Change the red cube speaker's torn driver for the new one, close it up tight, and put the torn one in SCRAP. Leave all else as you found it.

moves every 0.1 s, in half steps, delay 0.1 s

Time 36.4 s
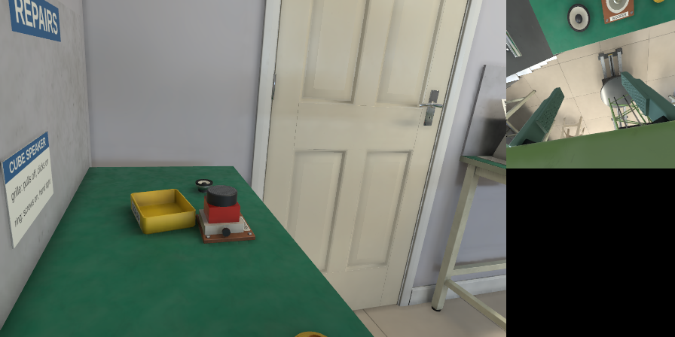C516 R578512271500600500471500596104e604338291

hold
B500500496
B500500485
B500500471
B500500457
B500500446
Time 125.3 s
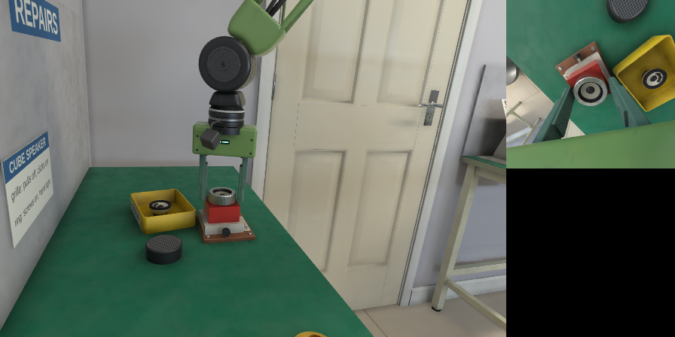C516 R492563401500600500400500490059e568414391

R500502500500422500500
R500500500500422500500
R500500500500422500500
R500500500500422500500
R500500500500430500481
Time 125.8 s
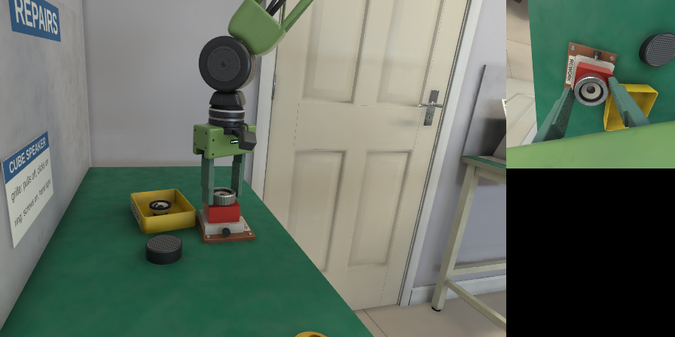C516 R492563401500600500435500424059e568414391

R500500500500458500500
R500500500500496500500
R500500500500538500500
R500500500500568500500
R500500500500578500500
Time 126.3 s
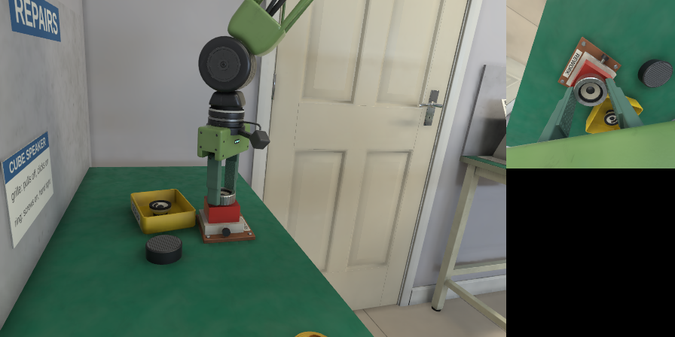C516 R491563401500600500452500412050e568414390

R500500500500578500500
R500500503500578500500
R500500503500580500500
R500500500500580500500
R500500500500578500500
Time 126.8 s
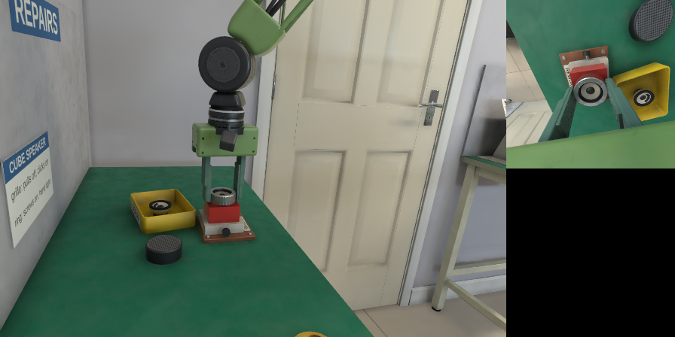C516 R491563401500600500405500469049e568414391

R500500500500578500500
R500500503500578500500
R500500503500578500500
R500500503500580500500
R500500500500580500500
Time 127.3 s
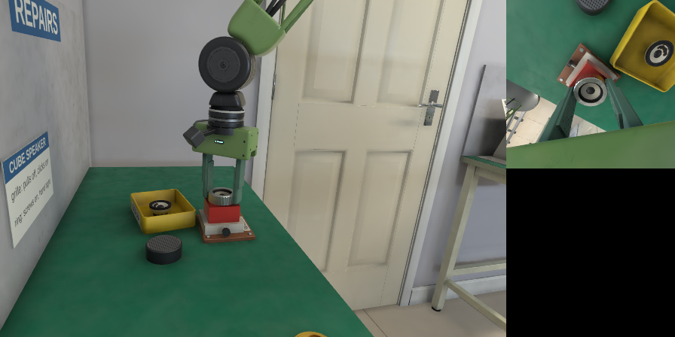C516 R491563401500600500410500543049e568414391

R500500500500578500500
R502500501500578500500
R500500503500578500500
R500500503500578500500
R500500500500580500500
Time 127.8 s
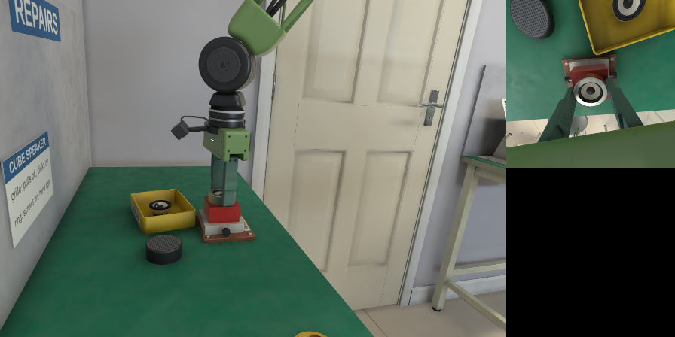C516 R491563401500600500464500593049e568414391

R500500500500580500500
R500500503500578500500
R500500503500578500500
R502500501500578500500
R500500500500576500500
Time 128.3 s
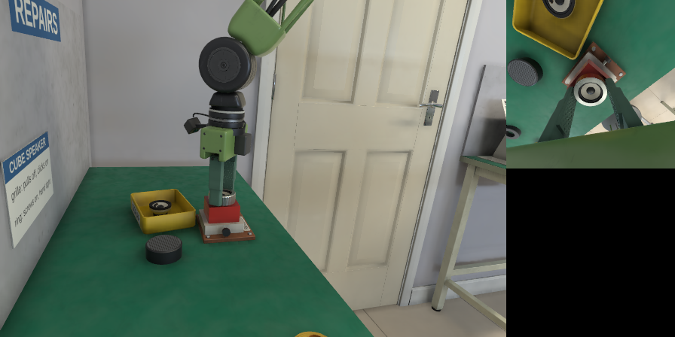C516 R491563401500600500538500592049e568414391

R499500502500554500500
hold
R502500501
hold
R502500501500504500516
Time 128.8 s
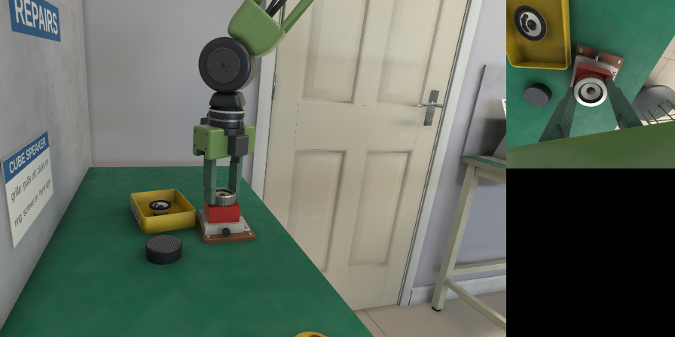C516 R491563401500600500569500573049e568414391

hold
hold
hold
hold
R498490499502498501500
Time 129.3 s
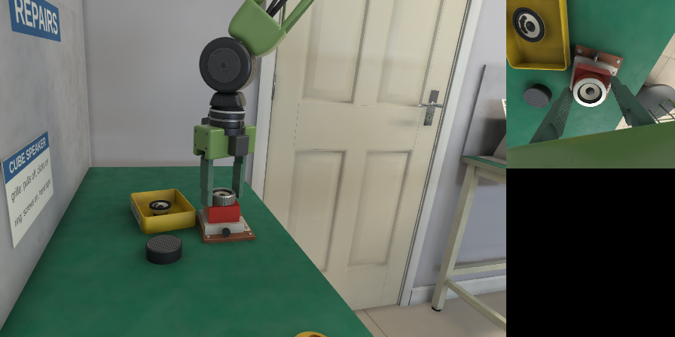C516 R492563401500600500570500572065e568414391

R498476499502494504500
R497454498502488507500
R494430495504482508503
R488414486505476509503
R483408477504472511500
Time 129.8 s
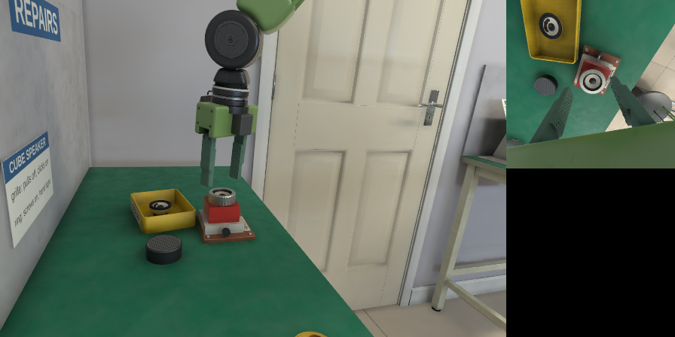C516 R490551400494600502561502579067e574408389

R475416460503472512500
R468428447505472514500
R462464435506474512500
R459504428504474511500
R459544435506474512500
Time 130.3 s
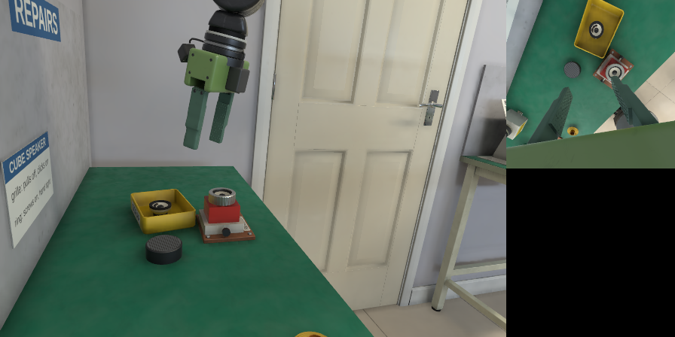C516 R482534386482598504538503592068e583398380

R468570447505474514503
R477588462505472514500
R484596475505472514500
R487592485503474512500
R492582491504476511500
